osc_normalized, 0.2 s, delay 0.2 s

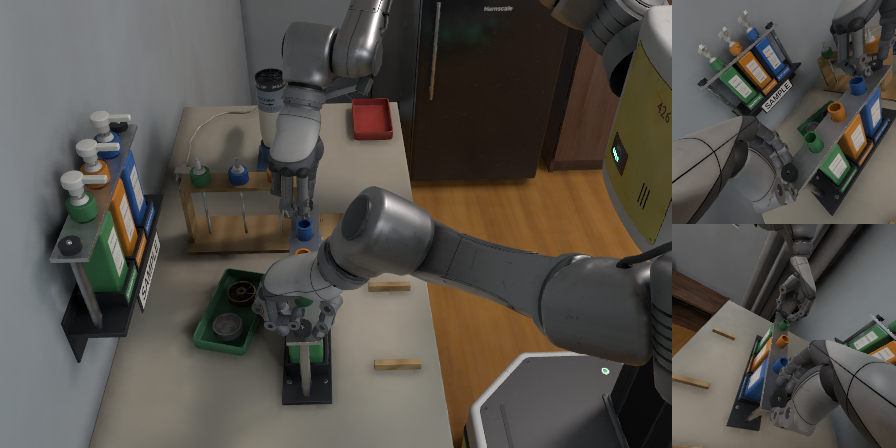R 621 -21 960, 0 -1 -100, 30 95 -1, 29, tips 15 28 134, 26 74 136, 7 73 135, -11 44 71. L 620 231 960, -1 1 -100, -95 32 1, 28, tips 15 -29 134, 26 -73 135, 7 -73 135, -11 -43 71. Base. Camera 575 807 1638, 0 -75 -66, -100 2 -2

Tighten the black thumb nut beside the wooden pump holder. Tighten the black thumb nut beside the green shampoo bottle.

[0.000, -0.001, 0.001, 0.002, 0.007, 0.617, 0.44, 0.000, 0.000, 0.000, 0.000, 0.000, 0.000, 0.000, 0.000, 0.000, 0.000, 0.000, 0.000, 0.001, 0.003, 0.004, -0.006, 0.001, 0.617, 0.45, 0.000, 0.000, 0.000, 0.000, 0.000, 0.000, 0.000, 0.000, 0.000, 0.000, 0.000, 0.000, 0.000, 0.000, 0.000]
